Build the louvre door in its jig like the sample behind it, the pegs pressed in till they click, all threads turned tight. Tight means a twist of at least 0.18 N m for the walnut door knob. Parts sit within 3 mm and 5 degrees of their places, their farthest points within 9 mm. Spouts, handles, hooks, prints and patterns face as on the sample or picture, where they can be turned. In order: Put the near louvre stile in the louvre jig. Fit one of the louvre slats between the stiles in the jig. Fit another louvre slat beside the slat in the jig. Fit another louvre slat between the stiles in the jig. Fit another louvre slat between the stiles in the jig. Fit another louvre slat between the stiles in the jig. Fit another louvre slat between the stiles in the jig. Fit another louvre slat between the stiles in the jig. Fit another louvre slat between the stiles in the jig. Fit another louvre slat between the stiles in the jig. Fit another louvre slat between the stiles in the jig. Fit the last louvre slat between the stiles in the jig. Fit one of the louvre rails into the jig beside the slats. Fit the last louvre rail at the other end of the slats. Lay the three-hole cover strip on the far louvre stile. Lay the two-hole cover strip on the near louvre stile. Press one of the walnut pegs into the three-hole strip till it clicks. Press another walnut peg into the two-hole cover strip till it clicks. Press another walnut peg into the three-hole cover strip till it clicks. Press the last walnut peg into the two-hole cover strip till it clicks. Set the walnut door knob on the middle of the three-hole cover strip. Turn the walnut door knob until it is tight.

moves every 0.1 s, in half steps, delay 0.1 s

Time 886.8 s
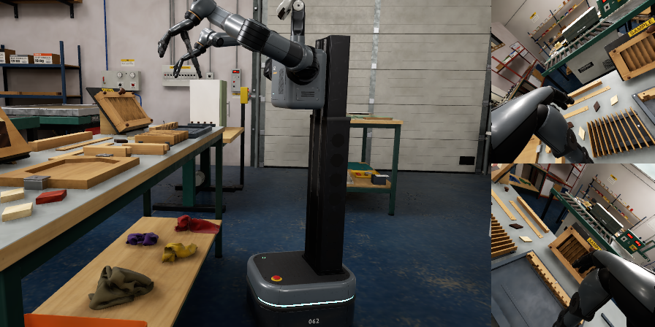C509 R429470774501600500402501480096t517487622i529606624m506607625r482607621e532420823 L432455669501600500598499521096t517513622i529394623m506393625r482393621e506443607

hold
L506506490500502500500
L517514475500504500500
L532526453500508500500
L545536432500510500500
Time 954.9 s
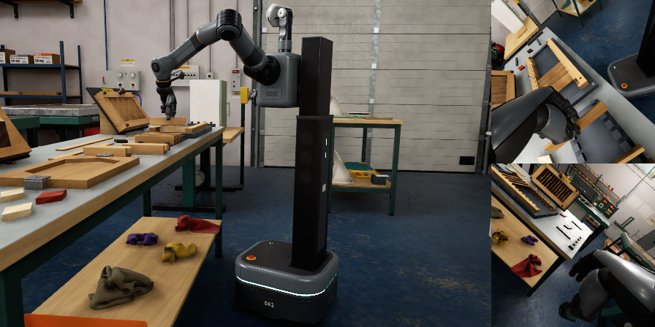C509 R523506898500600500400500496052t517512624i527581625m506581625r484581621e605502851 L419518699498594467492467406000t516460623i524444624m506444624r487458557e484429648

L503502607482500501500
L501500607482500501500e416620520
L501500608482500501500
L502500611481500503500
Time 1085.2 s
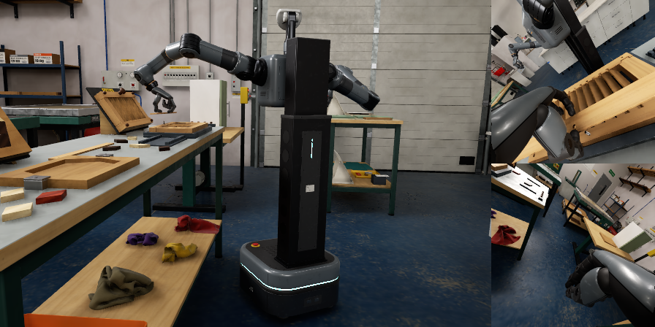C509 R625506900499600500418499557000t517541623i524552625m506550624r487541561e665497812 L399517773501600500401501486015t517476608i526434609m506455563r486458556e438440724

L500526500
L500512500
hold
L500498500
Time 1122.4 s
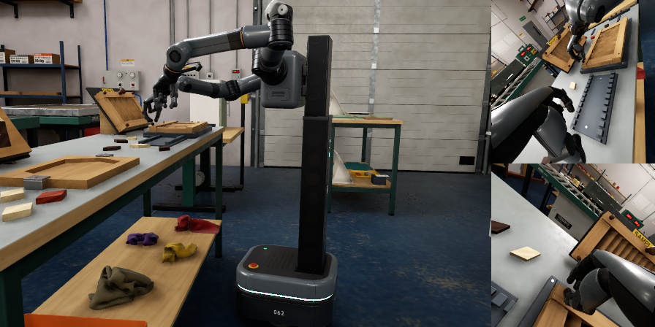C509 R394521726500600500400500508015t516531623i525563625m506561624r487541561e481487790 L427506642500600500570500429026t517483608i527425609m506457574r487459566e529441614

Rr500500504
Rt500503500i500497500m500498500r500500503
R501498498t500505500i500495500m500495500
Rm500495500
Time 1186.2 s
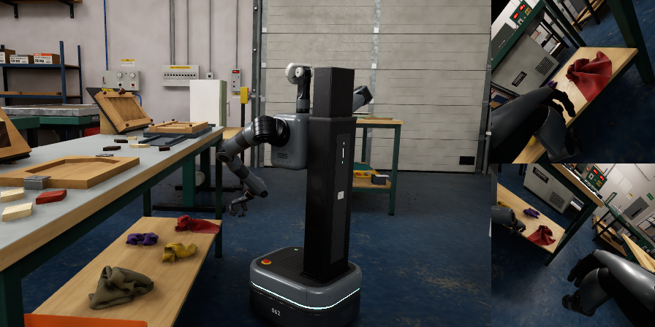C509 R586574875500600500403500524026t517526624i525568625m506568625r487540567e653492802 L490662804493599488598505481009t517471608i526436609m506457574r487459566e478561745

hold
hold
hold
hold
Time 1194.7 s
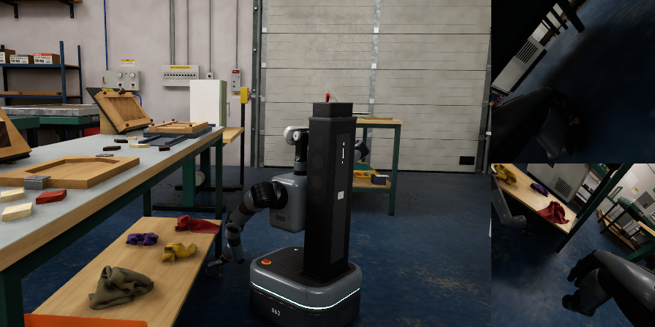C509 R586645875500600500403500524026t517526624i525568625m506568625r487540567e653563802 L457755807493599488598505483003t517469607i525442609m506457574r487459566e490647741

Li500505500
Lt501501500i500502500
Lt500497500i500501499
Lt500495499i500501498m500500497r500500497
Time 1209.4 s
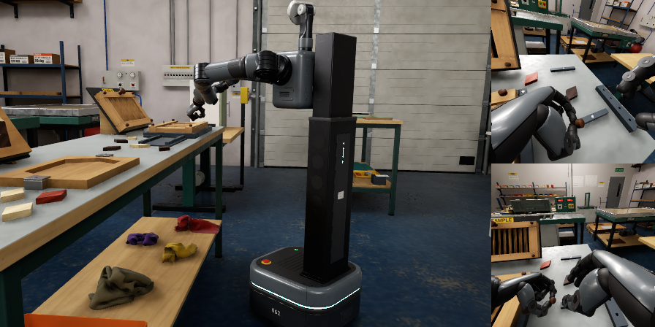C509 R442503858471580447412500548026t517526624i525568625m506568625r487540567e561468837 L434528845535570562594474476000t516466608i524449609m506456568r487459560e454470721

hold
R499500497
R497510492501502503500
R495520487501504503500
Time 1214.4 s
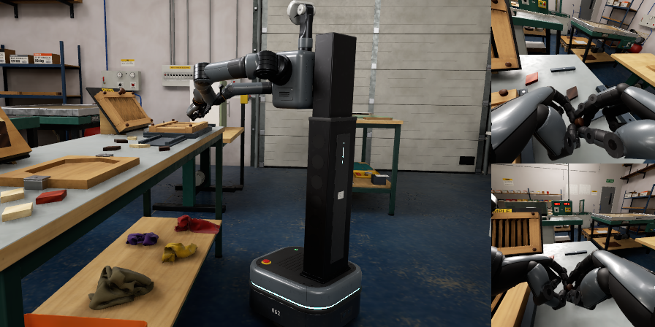C509 R436520846462579453416492554005t513535624i525562626m506552623r487540563e563479836 L433528845535570562594474476000t517465607i524450609m506456566r487458558e454470721

Rt501495499i500505499m500507500r500500501
Rt503493499m500509501r500500502
Rt505493499i500502499m500508501r500500503
Rt505494500i500499499m500505501r500500503
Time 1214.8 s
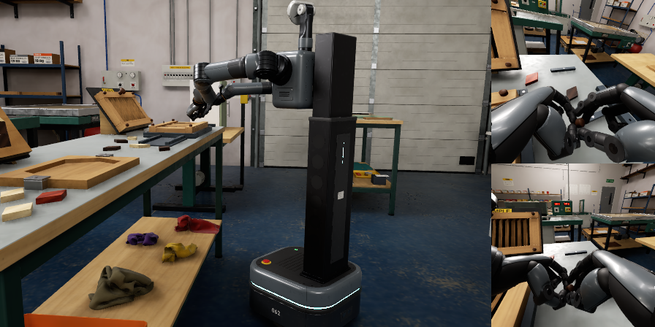C509 R436520846462579453416492554014t513531623i525565625m506558623r487540564e563479836 L433528845535570562594474476000t517465607i524450609m506456566r487458558e454470721

Rt505497501
R499496497
R498496495t504500500
Rt504500500
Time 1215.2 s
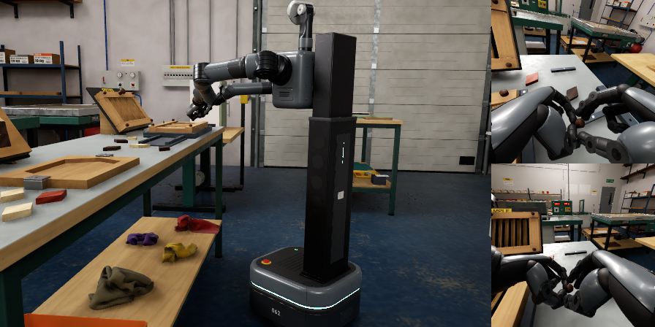C509 R436520847462580453416492554021t516527623i525565625m506563624r487540566e563479836 L433527845535570562594474476000t517465607i524450609m506456566r487458558e453470721

Rt504501500
R497496497
hold
Rt505502500
R496494494
Rt505503500
R494494493
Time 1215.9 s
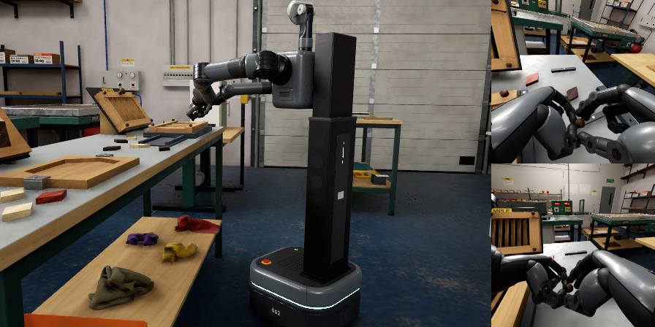C509 R436520847462580453416492554020t516527623i525565625m506563624r487540566e563478836 L433527844535570562594474476000t517464607i524450609m506456566r487458558e453470720

R496494494t505503500
Rt505504500 Lt503497500m500500499
hold
Rt503504500i500498500m500498500
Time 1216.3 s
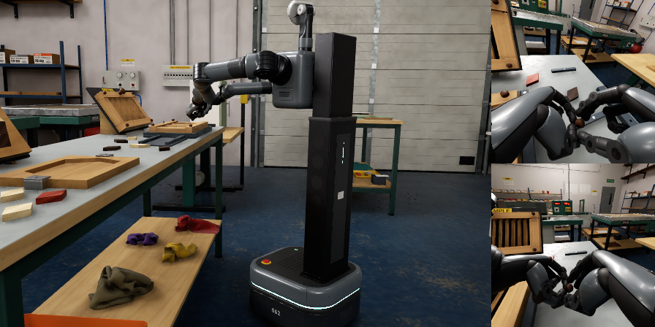C509 R436520846462580453416492554020t516528624i525565625m506563624r487540566e563478836 L433527844535570562594474476000t517464607i524450609m506456566r487458558e453470720

Rt501506500i500496500m500496500
Rt501506500i500496500
Rt501507499i500495500m500496500
Rt503508499i500495500m500496500
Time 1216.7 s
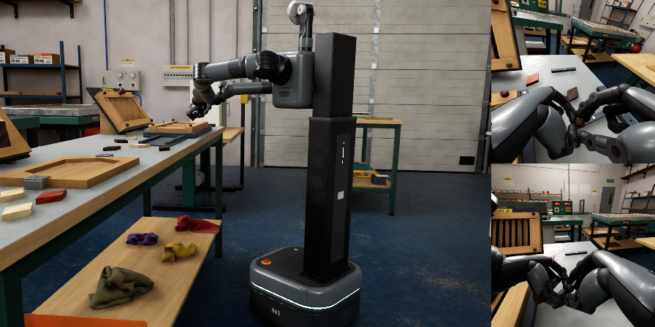C509 R436520846462580453416492554015t514529624i525562625m506560624r487540566e563478836 L433527844535570562594474476000t517464607i524450609m506456565r487458558e453470720

Rt503508499i500495500m500496500
Ri500501500m500496501
Rt503503499i500499499m500501500
Rt504507499i500496499m500499499
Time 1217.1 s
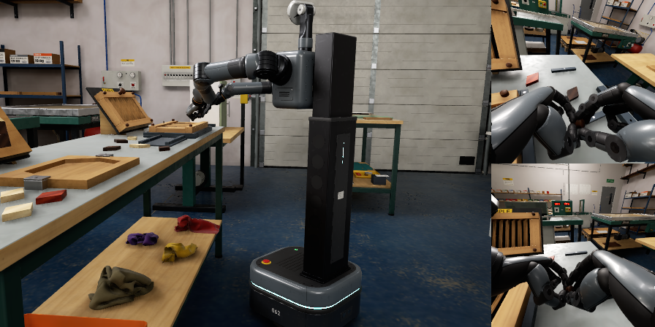C509 R436520846462580453416492554009t513533624i525559625m506557625r487540566e563478836 L433527844535570562594474476000t517464608i524450609m506456565r487458558e453470720

Rt504510497i499493498m500497497r500500497
Rt504513497i499493498m500495498
Rr500500497
Ri499493498r500500497
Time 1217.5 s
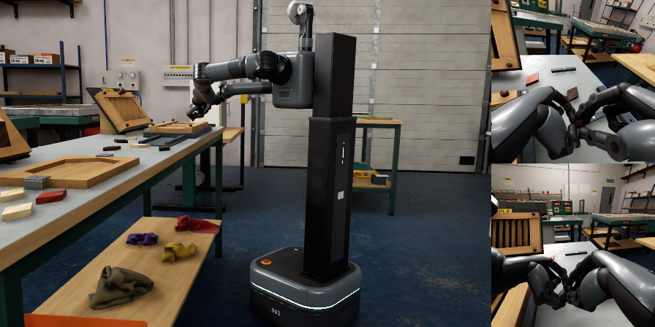C509 R436520846462580453416492554007t513534624i524558625m506556624r487540565e563478836 L433527844535570562594474476000t517464608i524450609m506456565r487458558e453470720

Rr500500497
hold
Rr500500497 Lt502498499i500504498
Lt501499499i500501499
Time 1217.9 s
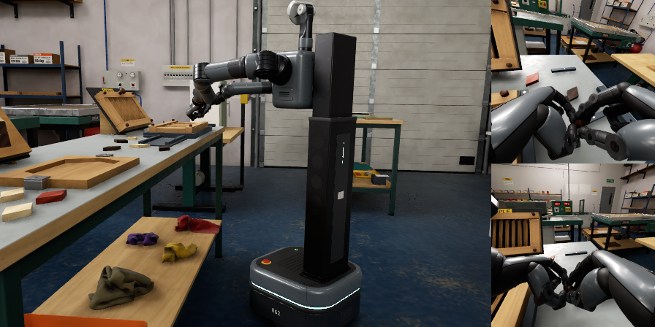C509 R436520846462580453416492554006t513534624i524558625m506555624r487540561e563478836 L433527844535570562594474476000t517464608i524450609m506456565r487458558e453470720

Lt500501500i500499500
Rr500501498 Lt500501500
Lt500502500i500498500
Lt501503501i500498500
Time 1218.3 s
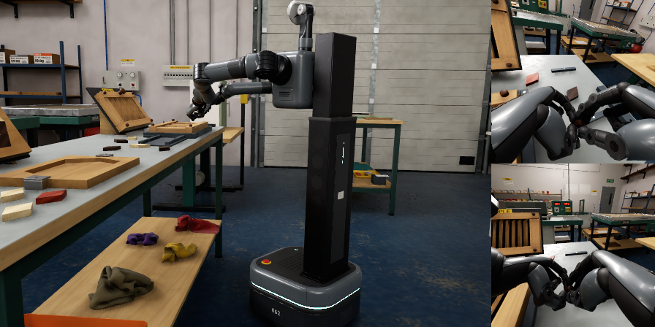C509 R436520846462580453416492554006t513534624i524558625m506555624r487541558e563478836 L433528845535570562594474476000t516465607i524448609m506456565r487458558e453470720

Rr500501499 Lt501507501i501492500m500500502r500500501
Lt501514501i501484500m500501505r500501504
Lt502516501i501487500m500501507r500502506
Lt502514501i501493500m500500506r500502506
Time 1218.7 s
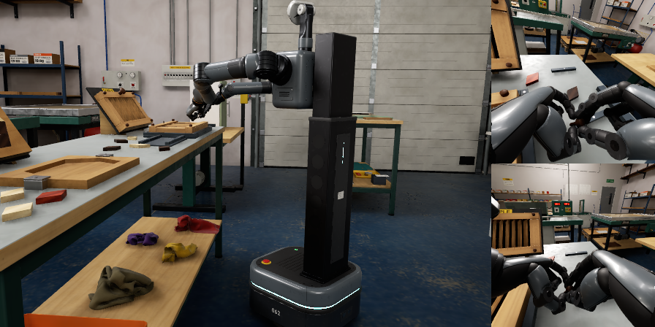C509 R436519846462580453416492554006t513534624i524558625m506555624r487542557e563478836 L433528844535570562594474476009t516472607i525437609m506456568r487458560e453470720

L504498502t502510500m500500505r500501504
L498490495t502505500r500500503
L491482485t502501499m500500502
L489476480t502498499
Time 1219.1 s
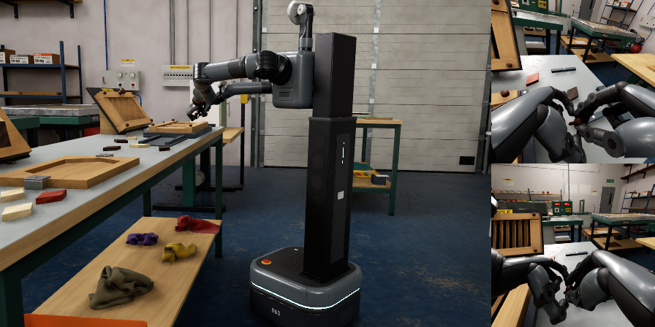C509 R435519846462579453416492554005t515535624i525559625m506555624r487542557e563478836 L433527844535570562594474476022t518484608i526434609m506457574r487460566e453470720

L488474478t501496499
L489474478t499494499
Ri499491497m500498499r500501499 L489478480t498493500
L492482484t499493499
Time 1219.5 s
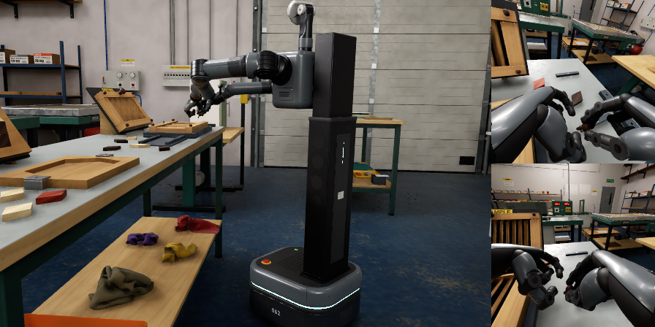C509 R436519846462579453416492554005t515535624i525559625m506555624r487542557e563478836 L430521839535570562594474476018t518479607i526434609m506457575r487460567e451467715

L495486487t500495500
hold
Lt500499501
L500500500
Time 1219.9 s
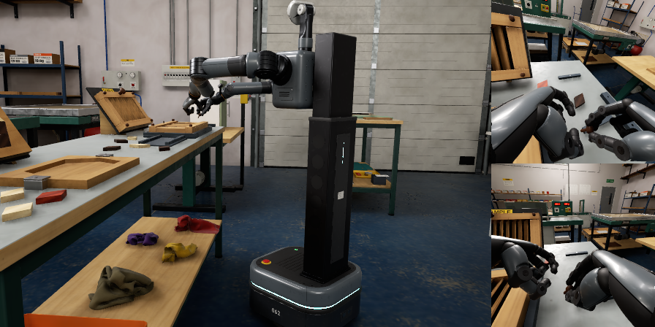C509 R436519846462579453416492554005t515535624i525559625m506555624r486543556e563478836 L429519837535570562594474476012t518473607i526434609m506457575r487460567e451465712

hold
R502496501 L499500497
R506484507 L499498480498502504500
R512474514t501510497 L500496459496506505500
R516470504505498498500 L498494432494512508500
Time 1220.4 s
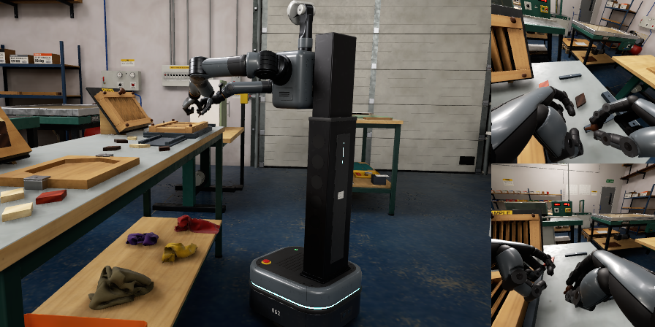C509 R436517847462579453416492554005t515535624i525559625m506555624r486543556e563478836 L429519834535572561594476475012t518473607i526434609m506457575r487460567e450465711

R515474489511494494500 L495492412494516510500e490470420
R513482469517492490500e504486506 L496490401493518512500e495462412
R510490450522488488500e503474508 L495490396493520512500e502462410
R510496439526486485500 L496492394491520511500e510464407
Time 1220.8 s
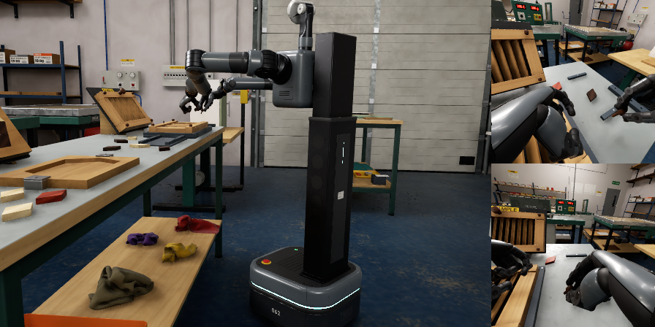C509 R440513843468586459413492549005t513535624i525559625m506555624r486543556e566474838 L428517815535577553592482466012t518473607i526434609m506456575r487460567e448459695

R510494439528486484500 L496490394490520513500e517464412
R510494435528486484500 L498490395492520514500e524460417
R511496436527486483500 L497492397493520512500e530464417
R511496437527486483500 L497490397491520511500
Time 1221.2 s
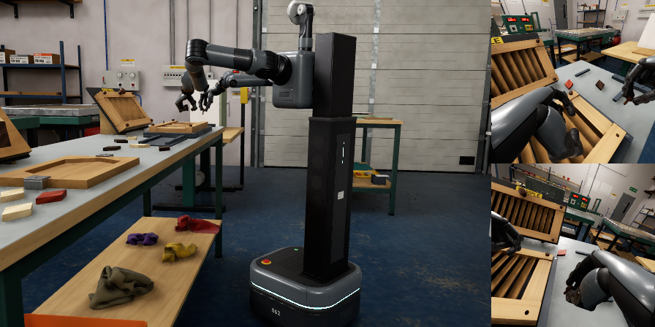C509 R442512830483595476408493538005t513535624i525559625m506555624r486543556e565468839 L427515792534584543588489454012t518473607i526434609m506456575r487460567e452451676

R510496439527486483500 L498490395490520513500
R508496445523486486500 L497490397492520514500
R508498454520488489500 L495492396491520511500
R506508466517492490500 L495490396491520511500
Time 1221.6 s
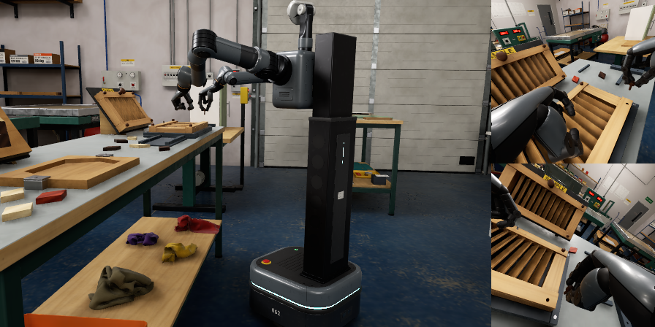C509 R445512818495600493404497528005t513535624i525559625m506555624r486543556e560463837 L426513769530589533581494442012t518473607i526434609m506456575r487460567e461444658

R504516476511494494500 L497490397492520514500
R501522487 L498492395490520513500
R502524496501500498500 L496492394491520511500
L497490397491518511500
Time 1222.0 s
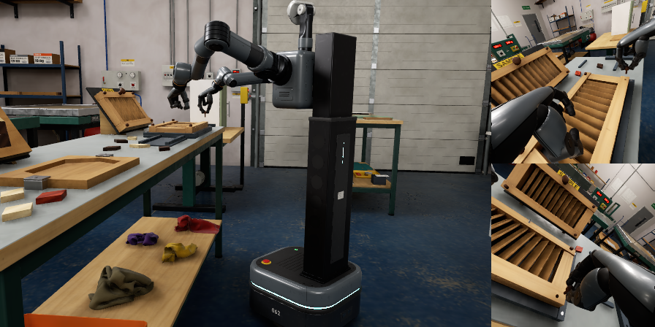C509 R446516814499600500403499524005t513535624i525559625m506555624r486543556e557463835 L425512746525594524572498431012t518473607i526434609m506456575r487460567e474439645

R500504500 L497490397490518513500
L496490394490520513500e562502461
L496490394493520512500
L496490394493520512500
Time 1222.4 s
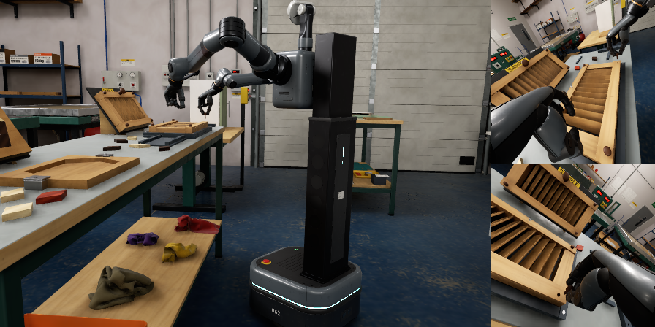C509 R446517814500600500403500525005t513535624i525559625m506555624r486543556e557464835 L424510723518597515562501421012t518473607i526434609m506456575r487460567e488437636

L496492394490520513500
L496492394490520513500
L497492397491518511500
L497492402491518511500
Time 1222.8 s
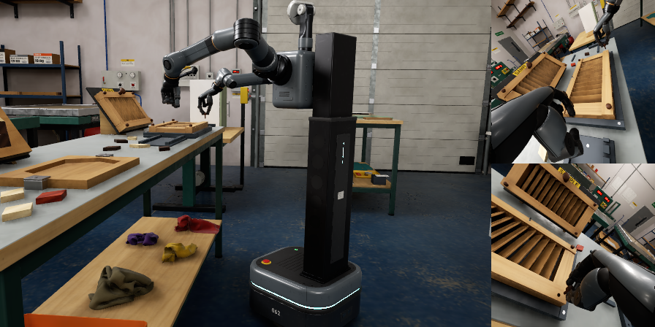C509 R446517814500600500403500525005t513535624i525559625m506555624r486543556e557464835 L423508700510599507550502413012t518473607i526434609m506456575r487460567e501439629

L497492408491518511500
L497494423492514508500
L497496438495510507500
L498496458496508505500e511492500
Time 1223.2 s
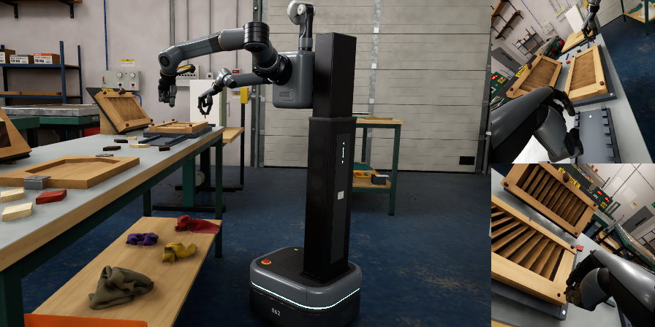C509 R446517814500600500403500525005t513535624i525559625m506555624r486543556e557464835 L423506681502600502540501408012t518473607i526434609m506456575r487460567e509442626

L499498471497506503500e502480505
L498498488e501490503
hold
R502498501 L500500500
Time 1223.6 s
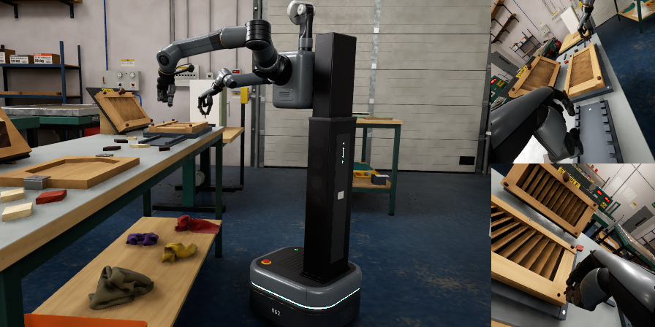C509 R446517814500600500403500525005t513535624i525559625m506555624r486543556e557464835 L422506676500600500536500407012t518473607i526434609m506456575r487460567e511440627

R500498500t503510497i499490497m500499500 L501500498
R500500500 Le499494502
R501508498497500503500
R503516497494500504500
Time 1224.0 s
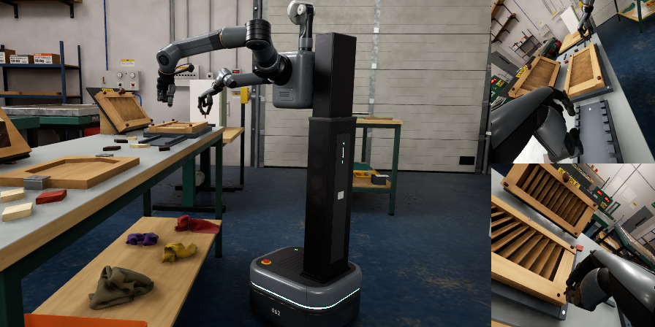C509 R446517814499600500403499524005t513535624i524558625m506556624r486543556e557464835 L422506676501600500536500407012t518473607i526434609m506456575r487460567e511440627

R503520497494500504500
R501518498495500502500
R501516498497500501500
R501512498
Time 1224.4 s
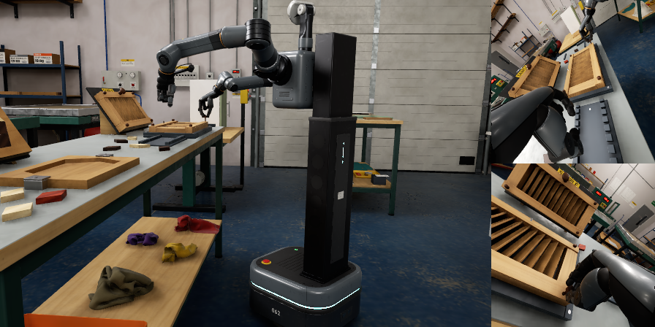C509 R446521813497600496403498525005t513535624i524558625m506556624r486543556e558467836 L422506676501600500536500407012t518473607i526434609m506456575r487460567e510439627

hold
R500502500
hold
hold
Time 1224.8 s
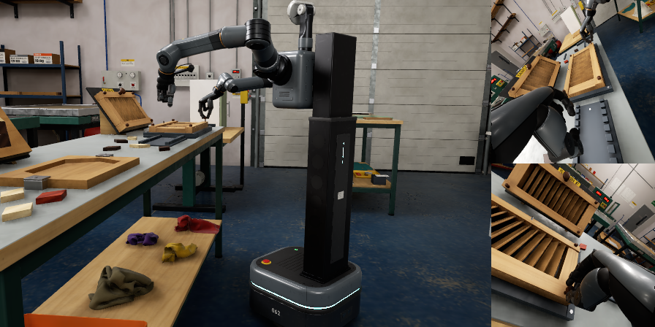C509 R446522813497600496403498525005t513535624i524558625m506556624r486543556e559468836 L422506676501600500536500407012t518473607i526434609m506456575r487460567e510439627

R500504500
R502506501
R502510501
R499512502
R499512502
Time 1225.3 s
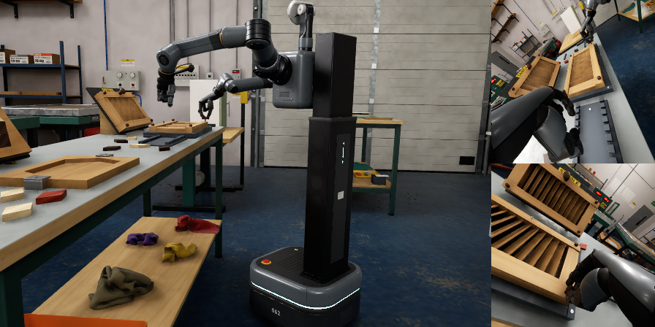C509 R446523813497600496403498525005t513535624i524558625m506556624r486543556e559468836 L422506676501600500536500407012t518473607i526434609m506456575r487460567e510439627

hold
hold
hold
R503508499t503513496i499489496m500497499r500500501
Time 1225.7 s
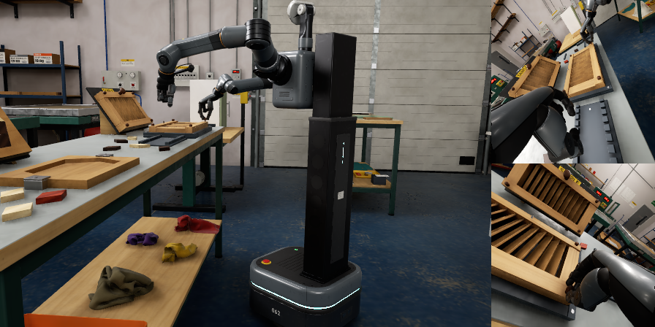C509 R446524813497600496403498525005t513535624i524558625m506556624r486543556e558469835 L422506676501600500536500407012t518473607i526434609m506456575r487460567e510439627

R502512501t505522491i499485493m500492496e502498501
R500514500t506529487i498481491m500489494
R500516500t506529487
R502520501
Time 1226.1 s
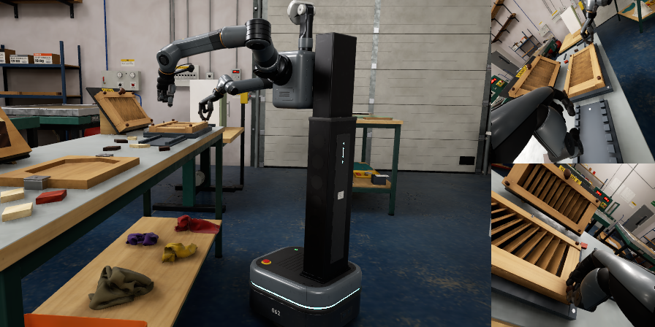C509 R446525813497600496403498525003t512536623i524558625m506555624r486543557e558469835 L422506676501600500536500407012t518473607i526434609m506456575r487460567e510440627

R502522501t508528488
R502522501i498481491
R502520501
hold
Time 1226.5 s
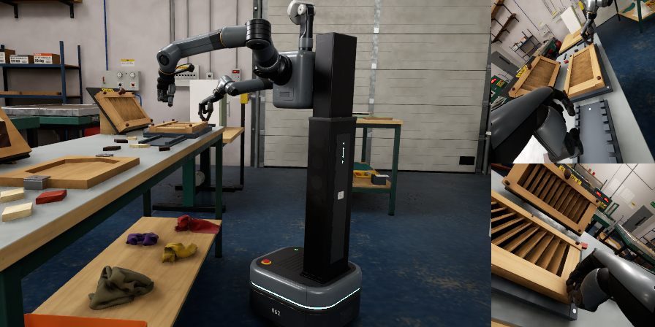C509 R446525813496600496403497525001t510537622i524557624m506553623r486543557e558469835 L423506675501600500536500407012t518473607i526434609m506456575r487460567e510439627

hold
R502508501t506514496i499490497m500496499
R502500501t501500500i500500501m500501500
R502498501t500499500i500501500
R503496499t500499499i500501499m500502499
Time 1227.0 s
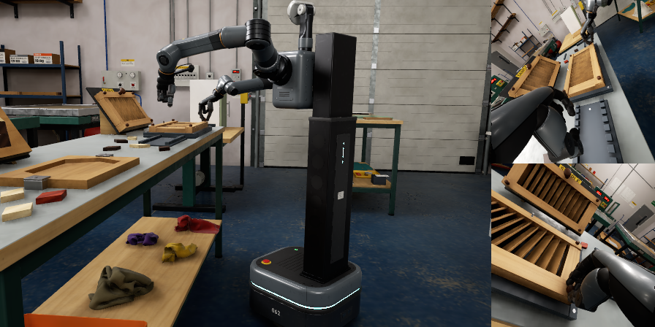C509 R446525813497600496403498525004t510536623i525559625m506554623r486543557e558469835 L422506676501600500536500407012t518473607i526434609m506456575r487460567e510440627

R500484496505500498500t500498500i500501499m500502500
R499472493509500495500t500498500i500501499m500503500
R498478495507500494500t500497500i500502500m500503500
Rt503497501m500504501r500498504
